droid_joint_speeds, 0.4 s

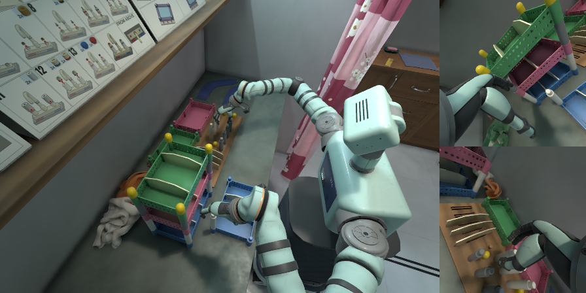R joints 57 83 -35 108 97 -77 51, 545 -320 208, -1 1 -100, 98 21 0, 37, tips 13 14 104, 20 65 105, 5 64 105. L joints 90 83 -52 127 110 -99 93, 469 211 303, 0 0 -100, -100 8 0, 81, tips 13 10 103, 20 -89 104, 6 -90 105. Torso joints 204. Base. Camera 444 462 935, 9 -64 -76, -98 -18 3

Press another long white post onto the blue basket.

[0.09, -0.38, -0.06, -0.83, -0.09, 0.09, -0.56, 0.54, 0.000, 0.000, 0.000, 0.000, 0.000, 0.000, 0.000, 0.000, 0.000, 0.00, 0.00, 0.00, 0.01, 0.00, 0.00, 0.00, 0.00, 0.000, 0.000, 0.000, 0.000, 0.000, 0.000, 0.000, 0.000, 0.000, 0.000, 0.000, 0.000, 0.000]
